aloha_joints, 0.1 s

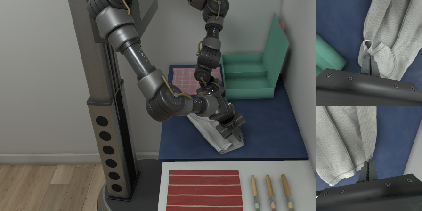R joints 39 32 -79 81 -28 -31 -19, 520 -172 36, 37 28 -89, 73 50 46, 3. L joints 62 -11 -120 76 -71 -33 129, 401 11 63, 23 17 -96, -78 -56 -28, 2. Torso joints 935. Base. Camera 555 -1422 1093, -23 78 -57, 97 22 -9
[1.087, -0.190, -2.102, 1.319, -1.234, -0.584, 2.258, 0.02, 0.681, 0.560, -1.380, 1.406, -0.487, -0.546, -0.337, 0.03, 0.935, 0.000, 0.000, 0.000]

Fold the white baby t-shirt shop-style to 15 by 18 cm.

[1.039, -0.251, -2.136, 1.271, -1.268, -0.643, 2.316, 0.01, 0.629, 0.595, -1.394, 1.435, -0.332, -0.516, -0.412, 0.03, 0.935, 0.000, 0.000, 0.000]
